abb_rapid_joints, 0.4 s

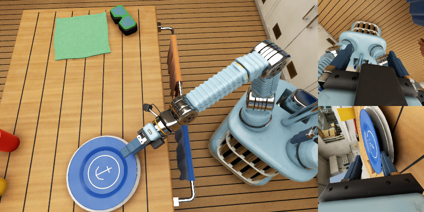R joints -25 11 -46 91 8 7 -111, 651 -463 68, 90 -25 -37, -36 8 -93, 49. L joints -71 24 -21 57 -5 115 49, 309 -49 165, 0 0 -100, 0 -100 0, 94. Torso joints 206. Camera 675 -334 722, -30 -23 -93, -65 76 2
T_ROB_R: MoveAbsJ [-25.2,10.8,-46.4,91.1,8.2,6.7,-111.3], vmax, fine, tool0;
T_ROB_R: g_MoveTo 49.0;
T_ROB_L: MoveAbsJ [-71.0,24.4,-20.8,57.4,-4.6,115.3,49.4], vmax, fine, tool0;
T_ROB_L: g_MoveTo 94.0;
Set_torso [206.1];

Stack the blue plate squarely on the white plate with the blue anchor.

T_ROB_R: MoveAbsJ [-26.3,11.9,-48.2,88.4,7.9,11.5,-109.7], vmax, fine, tool0;
T_ROB_R: g_MoveTo 49.5;
